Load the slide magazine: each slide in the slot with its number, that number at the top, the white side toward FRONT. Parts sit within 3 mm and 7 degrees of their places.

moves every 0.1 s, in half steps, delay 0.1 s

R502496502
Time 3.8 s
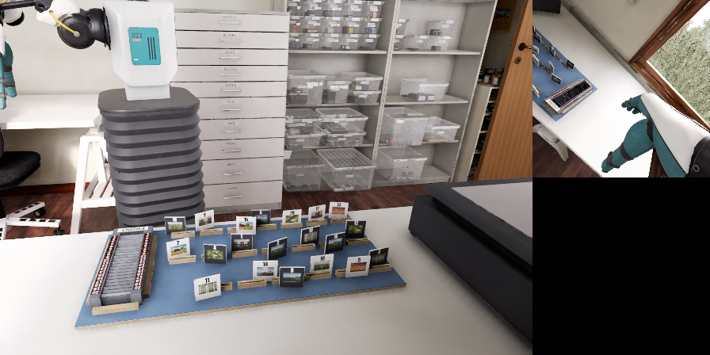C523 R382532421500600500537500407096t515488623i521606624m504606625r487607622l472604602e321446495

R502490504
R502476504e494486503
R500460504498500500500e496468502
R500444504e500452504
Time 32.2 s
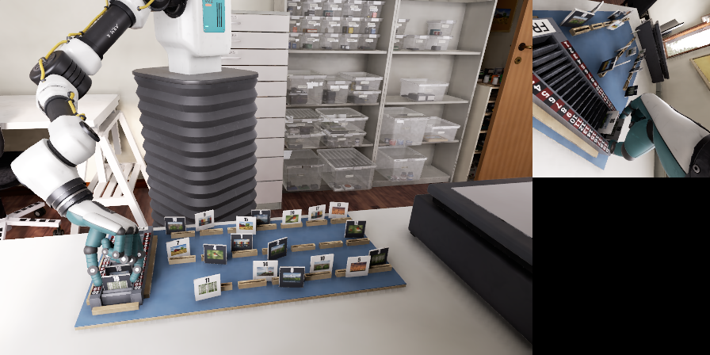C523 R442600376509589454598500519028t516517624i515575625m506544568r490542561l478541555e389528462

Rt500503500i500498500
R500494502t500501500i500499500
R502490502t500499500i500501500
R502486502t500497500i500503500
R500472504t500495500i500504500
R509458509t500496500i500504500
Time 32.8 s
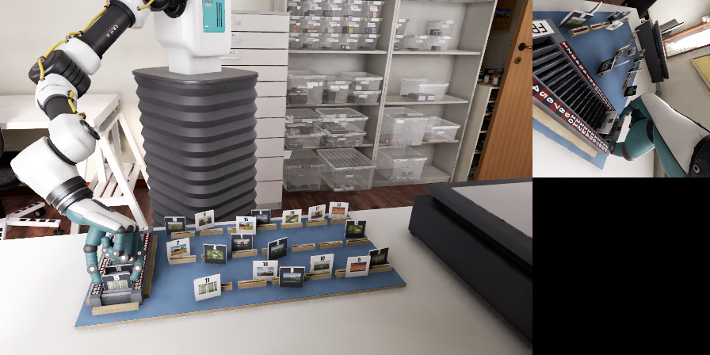C523 R442599376509589454598500519030t516516625i515577626m506544568r490542561l478541555e389527462

R544460535506500501500t500498500m500500503r500500502l500500502
R584472565514500502500m500500504r500498503
R606484582519500504500t500501500m500500504r500498503
R610488584519500504500m500500503r500499503l500500502
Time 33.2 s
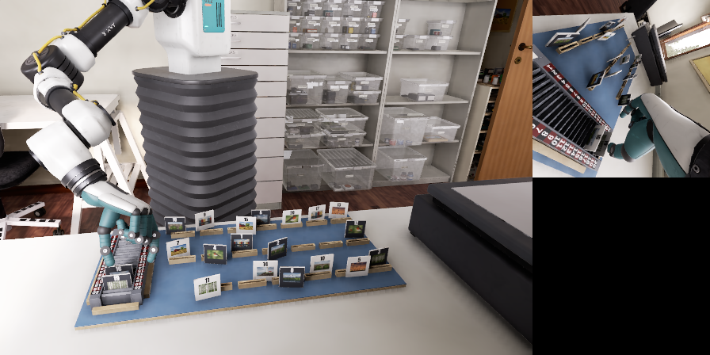C523 R450592383508591459598500519035t515512625i515580626m506544571r490541562l478540556e385526463

R610492584519500504500
R610494584518500502500
R610496584518500502500r500500501l501499502
R608496582519500504500
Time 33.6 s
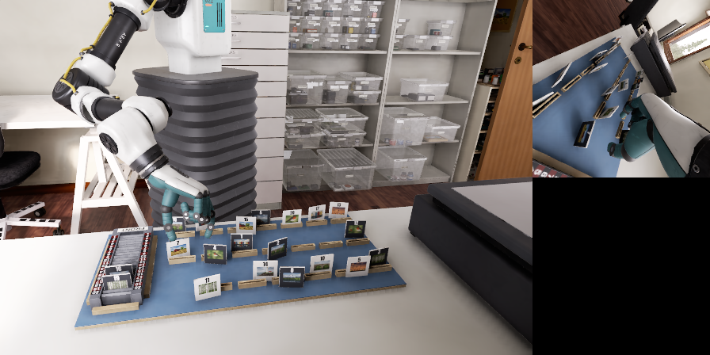C523 R473591401506596471598500519034t515513625i515580626m506544574r490540565l478540558e397540470

R610496584519498504500l500499501
R608496582519498504500
R608496582519500504500
R608496584519500504500
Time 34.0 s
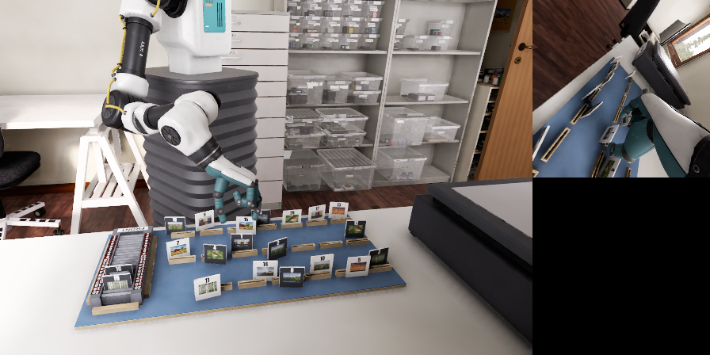C523 R495591418503599484598500520034t515513625i515580626m506544574r490540566l478539559e420552479

R604496581517500504500l501500500
R593498572514500502500
R571502554512500501500
R544506535508500501500
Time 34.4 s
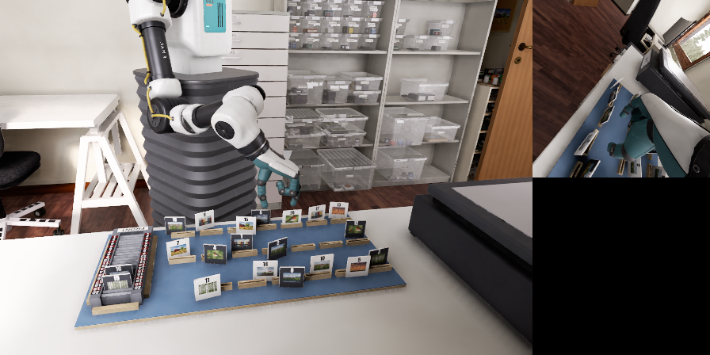C523 R517591435500600496598500520034t515513625i515580626m506544574r490540566l479539559e444555489

R522508516
R509506505
R502504500
R502502500
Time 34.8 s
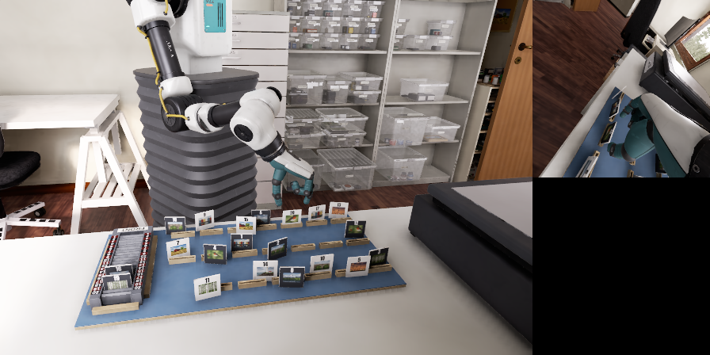C523 R523593439500600500598500520034t515513625i515580626m506544574r490540566l479539559e450554492

hold
hold
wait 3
R498498504
hold
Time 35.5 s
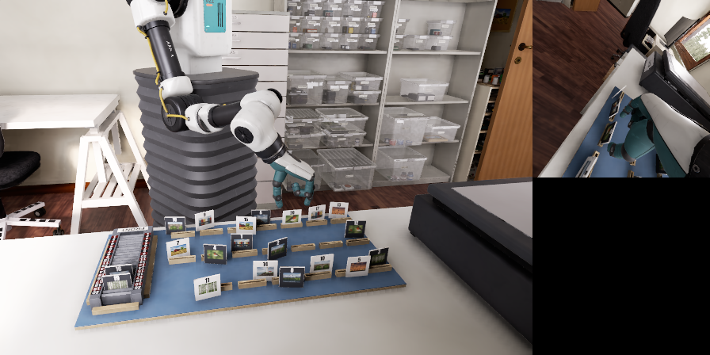C523 R523594439500600500598500520034t515513625i515580626m506544574r490540566l479539559e450554492

hold
hold
R498514502
R498528502
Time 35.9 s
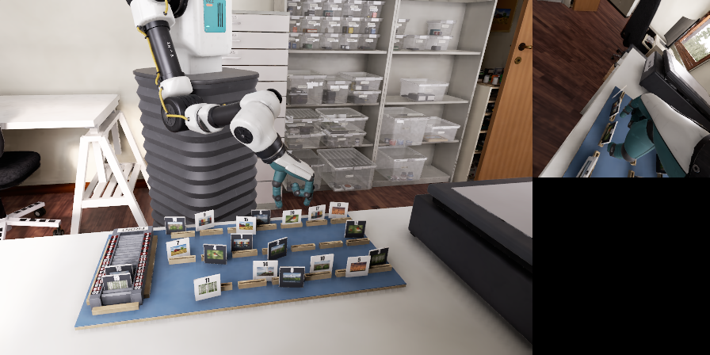C523 R523594439500600500598500520034t515513625i515580626m506544574r490540566l479539559e450554492

R498532502
R500522502t500505500i500495500
hold
Ri500495500
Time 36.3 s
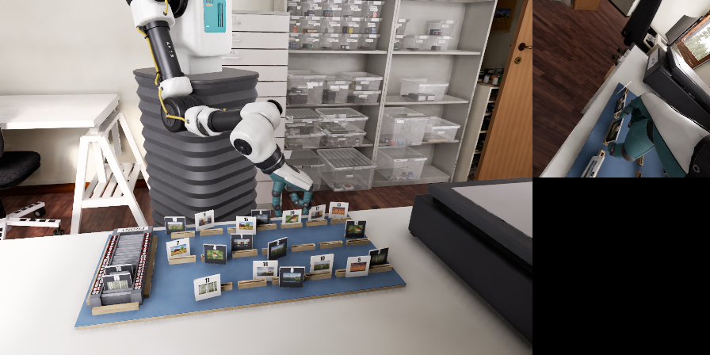C523 R523601439500600500598500520031t516515625i515578626m506544574r490540566l479539559e450554492

hold
R500494502t499504499i500495499m500500498r500501498l500500498
R500480502m500500497r500500497
R498460500500504500500t500505499m500500497l500500497
R491442489500520500500m500500497r499500497
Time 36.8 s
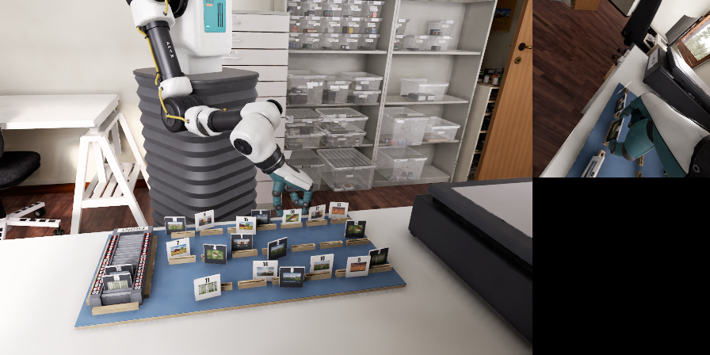C523 R523599439500600500598500520028t515517624i515575625m506544572r491540564l479539558e450554492

R479434476500540500500l500501498
R470446463500560500500m500500498
R462464454500576500500
R460480450500582500500
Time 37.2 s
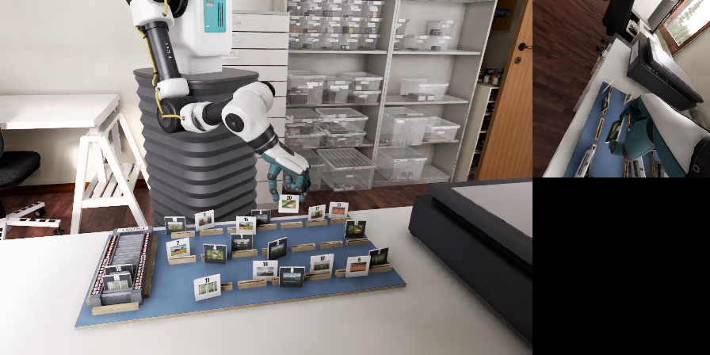C523 R519588434500600500600500494027t515517624i515575625m507544569r490540561l478540555e446555493

R460484448500584500500
R462490450500582500500
R462494450498582502500
R464496452498580502500
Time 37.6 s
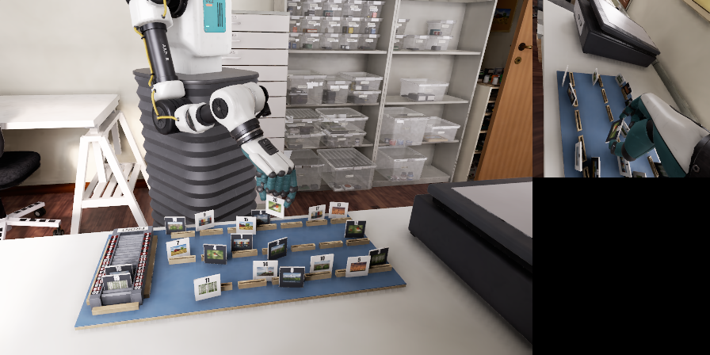C523 R511585423501600501579500439027t515517624i515575625m507544568r490540561l478540555e443557496

R464496450498580502500
R462498450500582500500
R462498450500580500500
R462498450498580502500
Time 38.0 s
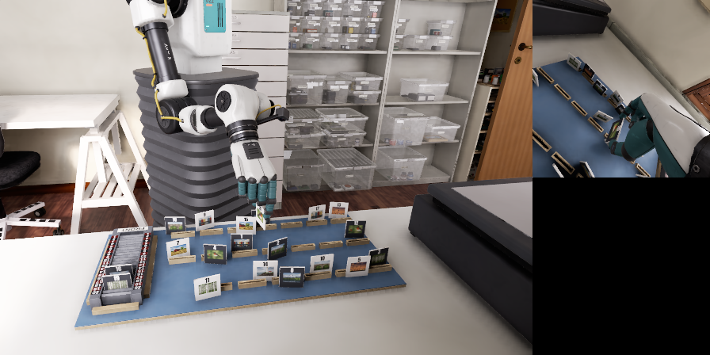C523 R503585413501600501533500405027t515517624i515575625m507544568r490540561l478540555e446556496

R460498448498584502500
R460498448500586502500
R460496448500586502500
R462496450500582500500
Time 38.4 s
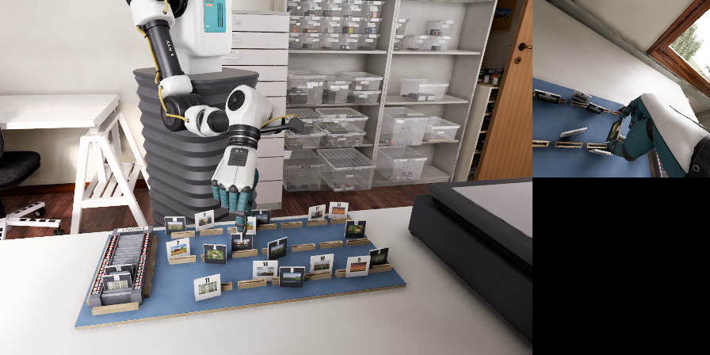C523 R494585401500600500474500403027t515517624i515575625m507544568r490540561l478540555e452552488

R464496454498574500500
R474494467498556500500
R482494482500536502500
R491496493500518500500
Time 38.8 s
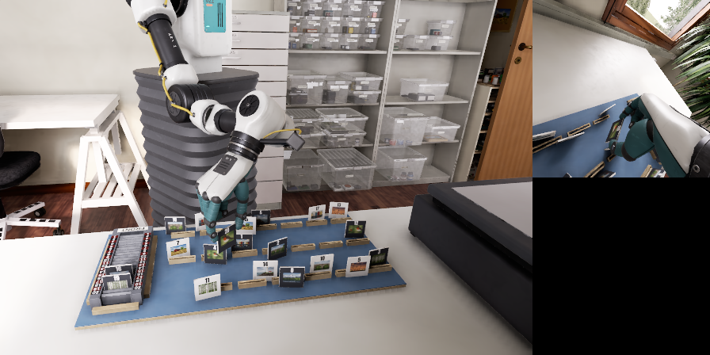C523 R487585392500600500430500429027t515517624i515575625m507544568r490540561l478540555e459543476

hold
R500496502500500500500
hold
hold
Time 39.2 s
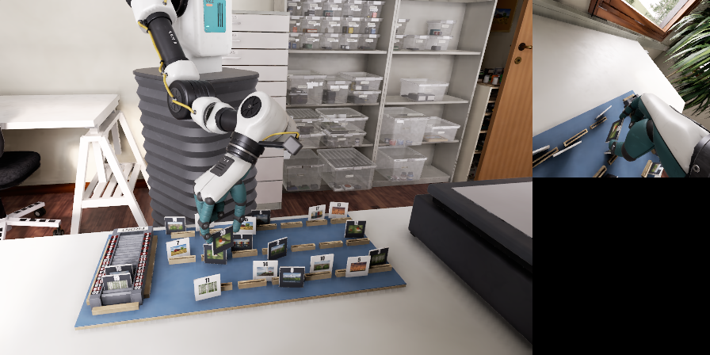C523 R486585390500600500424500435027t515517624i515575625m507544568r490540561l478540555e460541474

B502501497
B508504487
B516508472
B525512458
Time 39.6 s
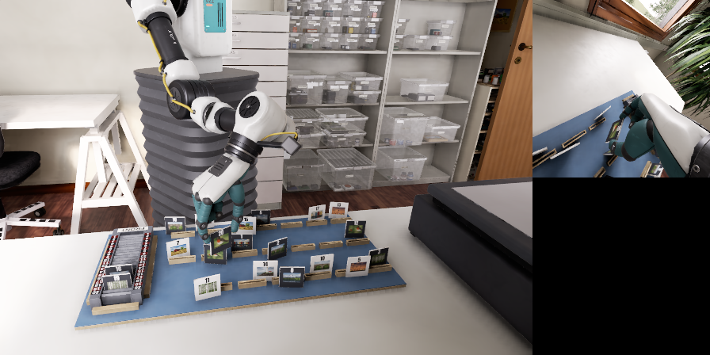C523 R485585390500600500423500436027t515517624i515575625m507544568r490540561l478540555e460541473

B532515446
B537517437
B541518431
B542519429
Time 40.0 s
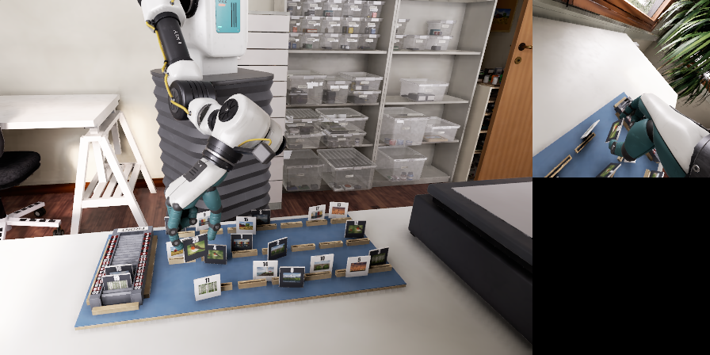C523 R473585383500600500414500448027t515517624i515575625m507544568r490540561l478540555e462541469

B542519428
B540518431
B537516438
R500496504 B530514449
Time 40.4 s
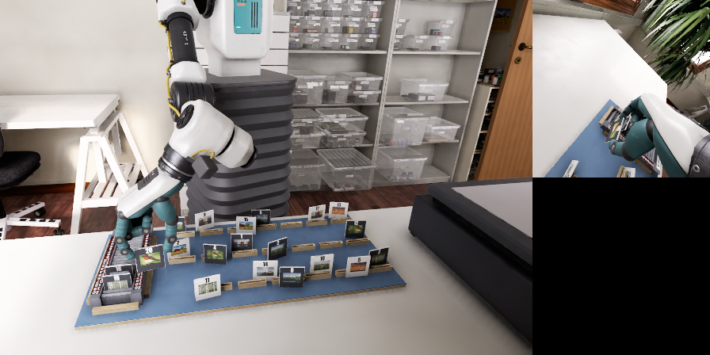C523 R455585375500600500405500468027t515517624i515575625m507544568r490540561l478540555e462541462

B523511461
B515507474
B506503489
hold
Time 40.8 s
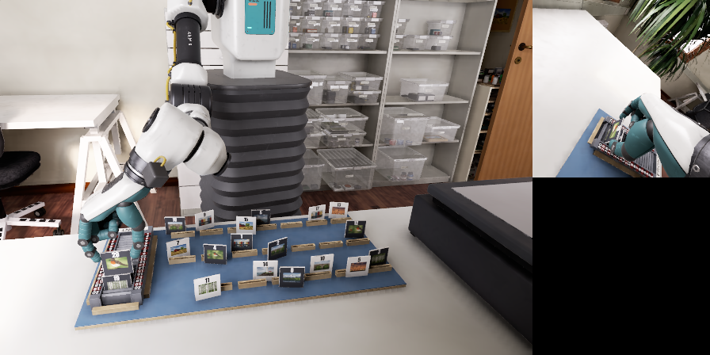C523 R444585373500600500402500480027t515517624i515575625m507544568r490540561l478540555e461541459

hold
hold
hold
hold
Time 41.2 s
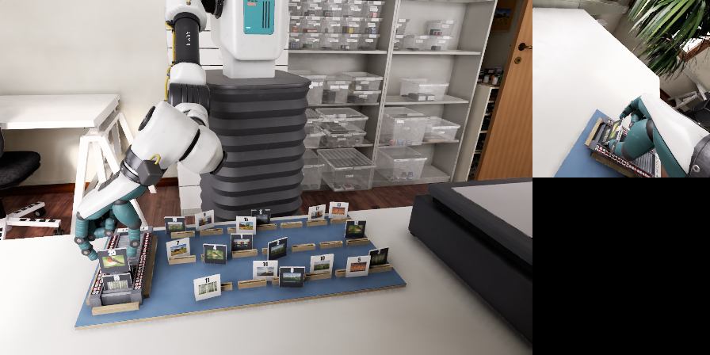C523 R443585374500600500402500480027t515517624i515575625m507544568r490540561l478540555e461541459

hold
hold
hold
hold
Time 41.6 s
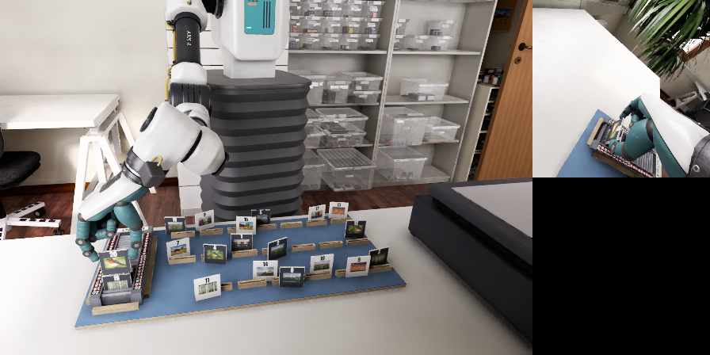C523 R443585373500600500402500480027t515517624i515575625m507544568r490540561l478540555e462541459

R502496502t502504500r500501499
hold
hold
hold
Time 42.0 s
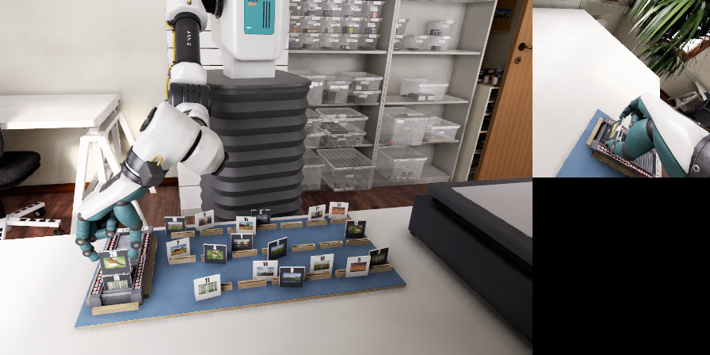C523 R443585373500600500402500480027t516517624i515575625m507544568r490541561l478540555e462541459

R494500505
R491506505t499504500
R491508505
R496510502
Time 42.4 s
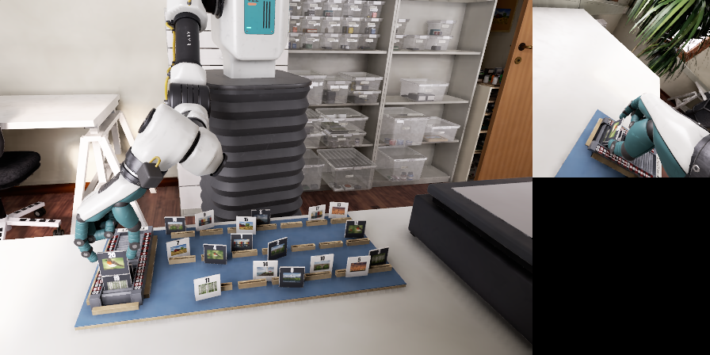C523 R442586373500600500402500480027t517517624i515575625m507544568r490541561l478540555e461541459

R500516502
R500524502
R502530502
R502534502
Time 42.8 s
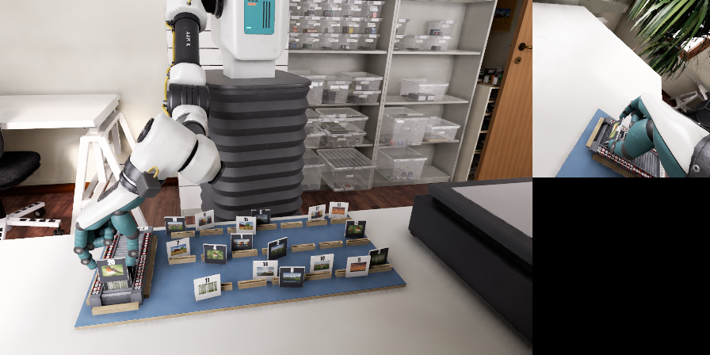C523 R442590373500600500402500480027t516517625i515575625m507544568r490541561l478540555e461541459

R502534502
R500530504
R500522504
R500514502
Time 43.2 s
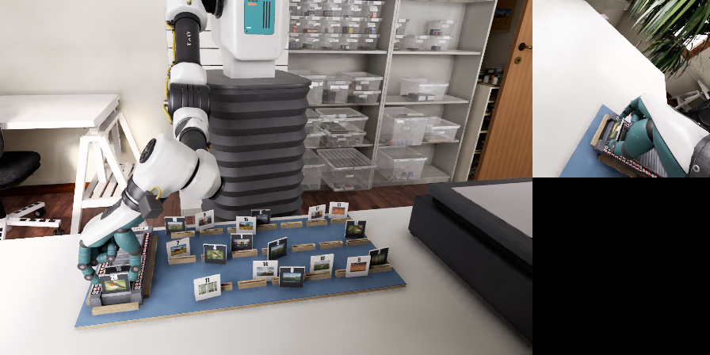C523 R442598373500600500402500480027t516517625i515575625m507544568r490541561l478540555e461541459

hold
hold
hold
Rt500502500i500498500
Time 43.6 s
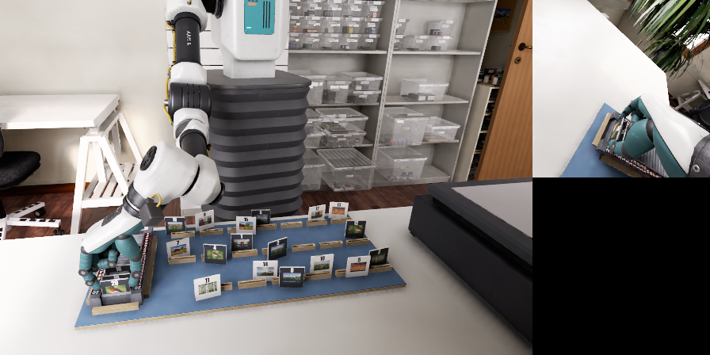C523 R442600373500600500402500480027t515517625i515575625m507544568r490541561l478540555e462541459

R500494504t501500500i500499500
R500490504t500498500i500502500
R500486502t500496500i500504500
R502474502t500495500i500505500
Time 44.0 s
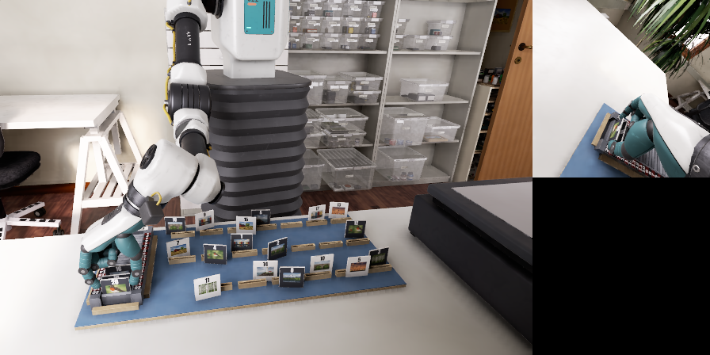C523 R442599373500600500402500480030t516516625i515577625m507544568r490541561l478540555e461541459

R508462503m500500502r500500501l500500501
R545460507500496500500t499498500m500500504r500500502l500500502
R590468510500490500500m500500504
R618480511500486500500m500500503r500500502l500500502
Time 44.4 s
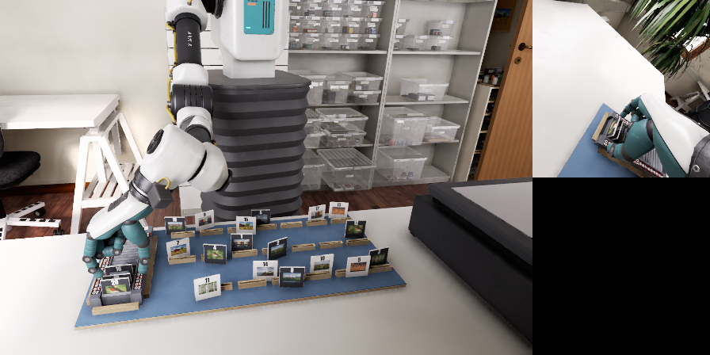C523 R448593374500600500402500478036t515512625i515581625m507544571r490541562l478540557e463542460

R624488512500484500500t500501500m500500502r500500502
R620496512500484500500r500500502
R608498510500486500500r500500502
R579502507500490500500l501499501
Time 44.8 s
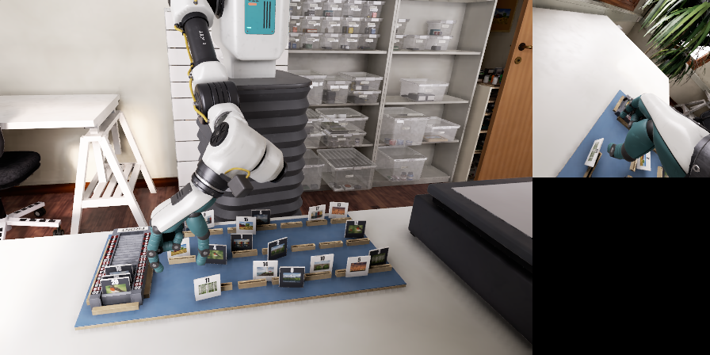C523 R473591376500600500405500468035t515512625i515581625m506543574r490541564l478540558e477540463

R547506507r500499501
R519508506498498500500
R504506504l500499501
R496504504l500500501
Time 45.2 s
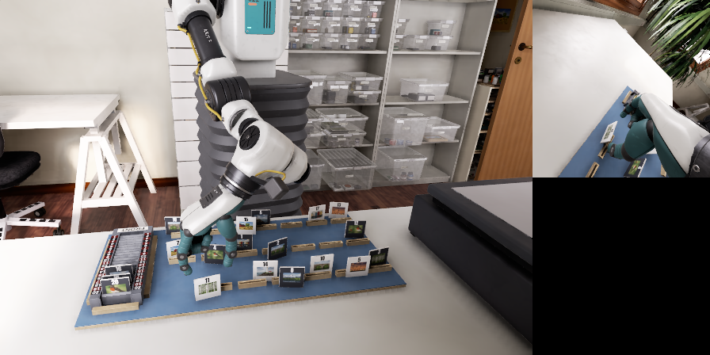C523 R481593377500600500407500464035t515512625i515581625m506543574r490540566l479539559e483538463

R496502502
hold
hold
hold
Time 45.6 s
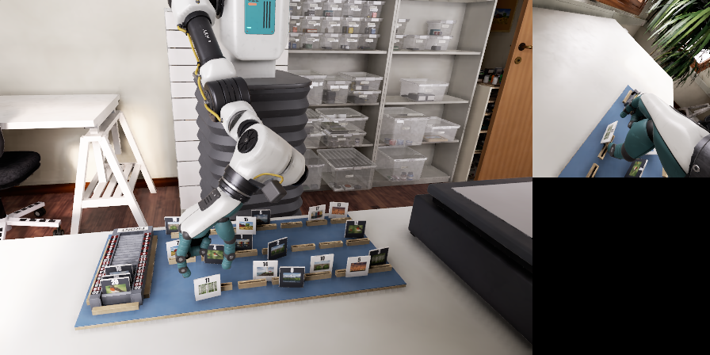C523 R481594377500600500407500464035t515512625i515581625m506544574r490540566l478539560e483538464

hold
hold
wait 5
R500512502
R498528502
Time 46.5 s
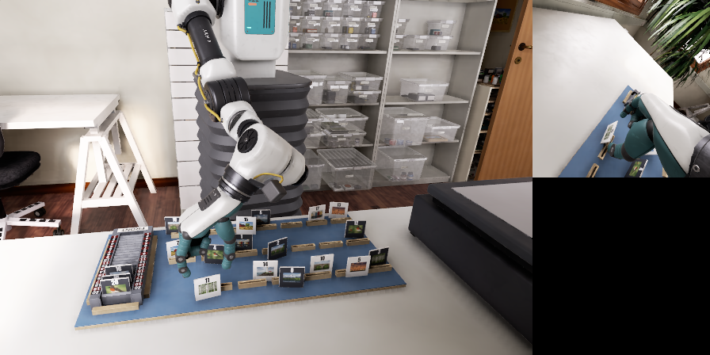C523 R481594377500600500407500464035t515512625i515581625m506544574r490540566l478539560e483538464

R498530502500502500500
R500520502t500505500i500495500
R502510504
Ri500495500
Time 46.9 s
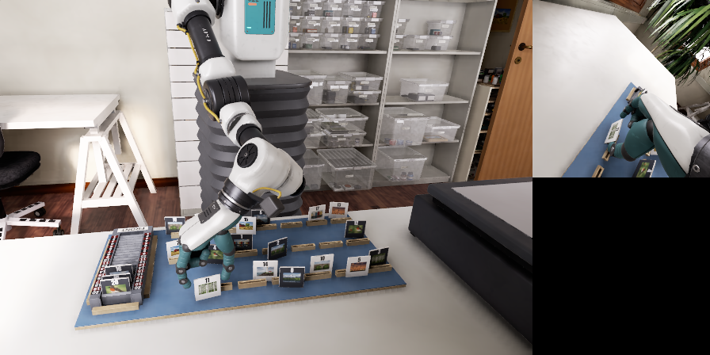C523 R480600377500600500406500465032t515515625i515578625m506544574r490540566l478539560e483537462

Rt500500499i500499500
R500496502t500504499i501495499m500500499r500500499l501500498
Rm500500497r500500497
R500492502l501500497
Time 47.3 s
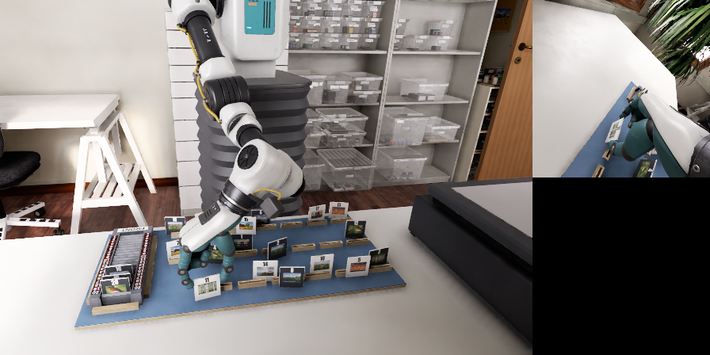C523 R480601377500600500406500465028t515517624i515575625m507544573r490540565l479539559e483538462

R502476502t500504500i500497500m500500497r500500497
R500458502500496500500m500500497r500501498l500500498
R496446504500478500500r500501498l500501498
R489446507500458500500
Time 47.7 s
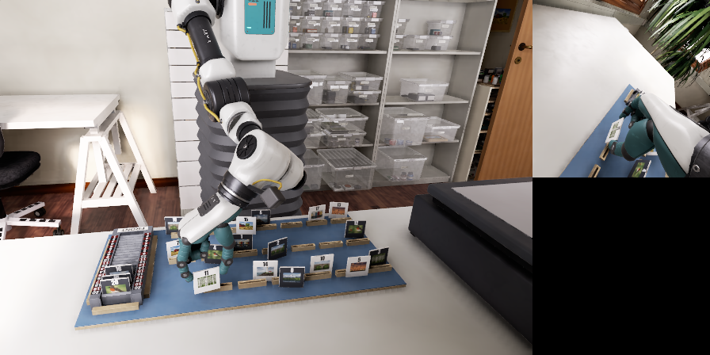C523 R480595377500600500407500463028t515517624i515575625m507544569r490540562l479539556e483538463

R483458512500442500500
R479470510500434500500
R477480511500428500500
R477484511500426502500
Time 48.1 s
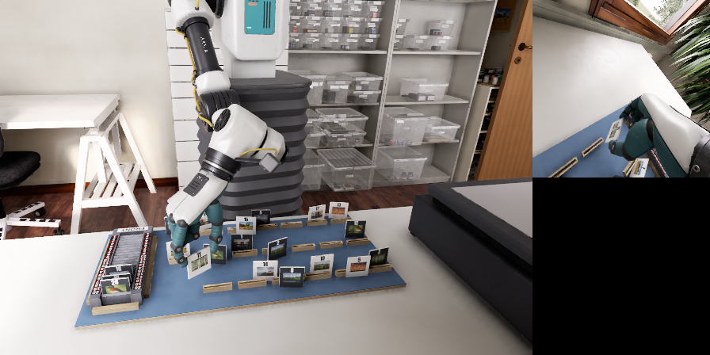C523 R477588378501600500431501428028t515517624i515575625m507544568r490541561l479540555e477547473

R477486513500424502500
R477488513498424500500
R475490513498422500500
R471490513500420500500
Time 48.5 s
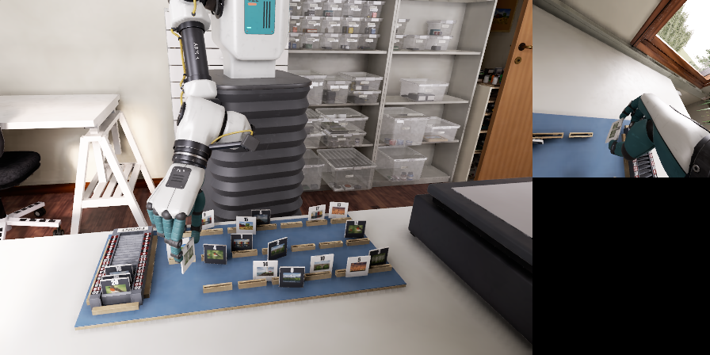C523 R471586380500600500478500402028t515517624i515575625m507544568r490541561l479540555e466554481

R471492513500420500500
R471492513500420500500
R470494516500422500500
R468496516502422500500
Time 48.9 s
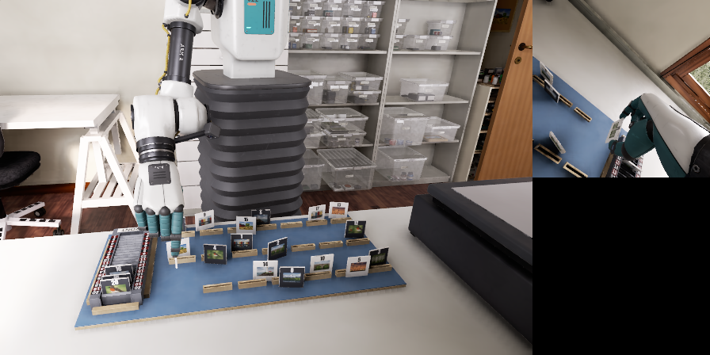C523 R465585383499600499535500406028t515517624i515575625m507544568r490541561l479540555e446555482

R466498516502422500500
R464496516502422498500
R460496517502424498500
R458496519502424500500
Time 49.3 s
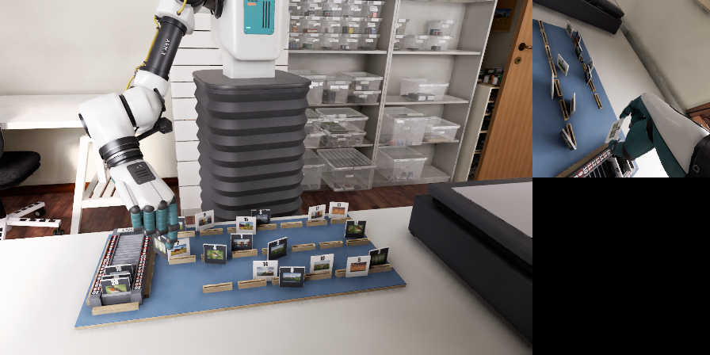C523 R458585386500600500580500440027t515517624i515575625m507544568r490541561l479540555e427549477

R454498519500426500500
R448498522500426500500
R441496527502430500500
R439496527502436500500
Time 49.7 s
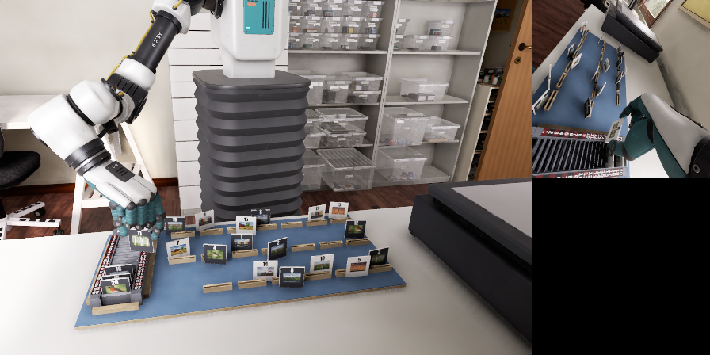C523 R448585390500600500599500488027t515517624i515575625m507544568r490541561l479540555e419541470

R446496524500452500500
R460498519500470500500
R479502510
R496506504500496500500
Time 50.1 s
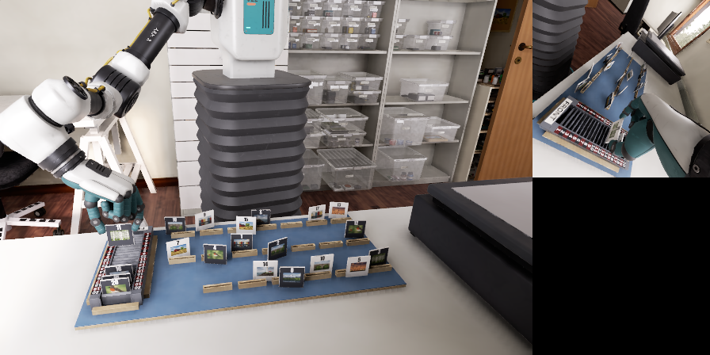C523 R437585394500600500598500519027t515517624i515575625m507544568r490541561l479540555e417536466

R504504502
R504502500
Rt501504500i500496500
R502498502
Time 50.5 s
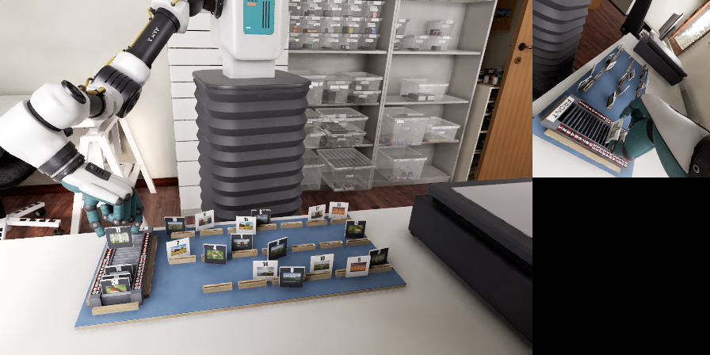C523 R438587394500600500598500519027t515517624i515575625m507544568r490541561l479540555e417536465

hold
hold
hold
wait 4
R502510504
